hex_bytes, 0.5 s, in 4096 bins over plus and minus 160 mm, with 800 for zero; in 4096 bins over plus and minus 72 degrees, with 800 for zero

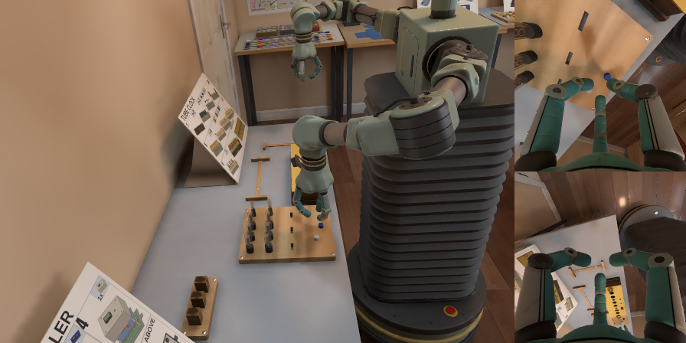R 130 532 1459, 0 100 0, 67 0 -74, 30, tips 0 -23 132, 20 11 133, -20 11 133. L 81 656 793, 0 100 0, 54 0 84, 23, tips 0 20 147, 17 -10 146, -17 -9 146. Base. Camera 732, -6 54 84, 99 11 0

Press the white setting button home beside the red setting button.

7FB8077FD800800800C9C8008008008008008008008008007926FE8B07FE80380AD5F800800800800800800800800800800800800
